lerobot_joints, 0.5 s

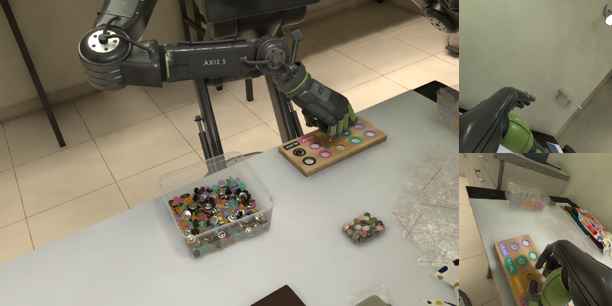R joints 69 31 -93 114 52 -49 44, 375 41 36, -15 13 -98, 63 78 1, 10, tips 18 29 106, 18 65 108, 6 44 74, -10 40 66, -22 39 59. L joints 38 39 -16 120 46 -44 89, 544 132 390, 38 -92 -11, -91 -35 -22, 96, tips 15 12 123, 21 -106 124, 4 -106 125, -13 -107 122, -28 -104 102. Torso joints 342. Camera 1066 -311 602, -77 15 -62, 26 96 -9
{"right_j1.pos": 69.0, "right_j2.pos": 30.7, "right_j3.pos": -93.0, "right_j4.pos": 114.0, "right_j5.pos": 52.0, "right_j6.pos": -48.9, "right_j7.pos": 43.9, "right_grip.pos": 11, "right_thumb_x.pos": 17.8, "right_thumb_y.pos": 28.8, "right_thumb_z.pos": 106.2, "right_index_x.pos": 17.8, "right_index_y.pos": 64.8, "right_index_z.pos": 107.5, "right_middle_x.pos": 6.3, "right_middle_y.pos": 43.5, "right_middle_z.pos": 73.8, "right_ring_x.pos": -10.2, "right_ring_y.pos": 40.3, "right_ring_z.pos": 65.7, "right_little_x.pos": -21.8, "right_little_y.pos": 39.0, "right_little_z.pos": 59.3, "left_j1.pos": 38.3, "left_j2.pos": 38.6, "left_j3.pos": -15.7, "left_j4.pos": 119.8, "left_j5.pos": 46.3, "left_j6.pos": -44.1, "left_j7.pos": 88.7, "left_grip.pos": 100, "left_thumb_x.pos": 15.0, "left_thumb_y.pos": 12.0, "left_thumb_z.pos": 123.1, "left_index_x.pos": 21.1, "left_index_y.pos": -105.6, "left_index_z.pos": 124.2, "left_middle_x.pos": 4.0, "left_middle_y.pos": -106.2, "left_middle_z.pos": 125.3, "left_ring_x.pos": -12.6, "left_ring_y.pos": -106.9, "left_ring_z.pos": 121.5, "left_little_x.pos": -28.1, "left_little_y.pos": -104.4, "left_little_z.pos": 102.2, "t1.pos": 342.0}

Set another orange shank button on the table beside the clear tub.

{"right_j1.pos": 73.0, "right_j2.pos": 27.9, "right_j3.pos": -95.1, "right_j4.pos": 117.7, "right_j5.pos": 46.8, "right_j6.pos": -57.0, "right_j7.pos": 42.4, "right_grip.pos": 11, "right_thumb_x.pos": 17.8, "right_thumb_y.pos": 28.6, "right_thumb_z.pos": 106.4, "right_index_x.pos": 17.8, "right_index_y.pos": 64.7, "right_index_z.pos": 107.4, "right_middle_x.pos": 6.3, "right_middle_y.pos": 43.7, "right_middle_z.pos": 73.6, "right_ring_x.pos": -10.3, "right_ring_y.pos": 40.3, "right_ring_z.pos": 65.2, "right_little_x.pos": -21.5, "right_little_y.pos": 38.9, "right_little_z.pos": 59.3, "left_j1.pos": 38.3, "left_j2.pos": 38.6, "left_j3.pos": -15.7, "left_j4.pos": 119.8, "left_j5.pos": 46.3, "left_j6.pos": -44.1, "left_j7.pos": 88.7, "left_grip.pos": 100, "left_thumb_x.pos": 15.0, "left_thumb_y.pos": 11.9, "left_thumb_z.pos": 123.1, "left_index_x.pos": 21.1, "left_index_y.pos": -105.6, "left_index_z.pos": 124.2, "left_middle_x.pos": 4.0, "left_middle_y.pos": -106.2, "left_middle_z.pos": 125.3, "left_ring_x.pos": -12.6, "left_ring_y.pos": -106.9, "left_ring_z.pos": 121.5, "left_little_x.pos": -28.1, "left_little_y.pos": -104.4, "left_little_z.pos": 102.2, "t1.pos": 342.0}
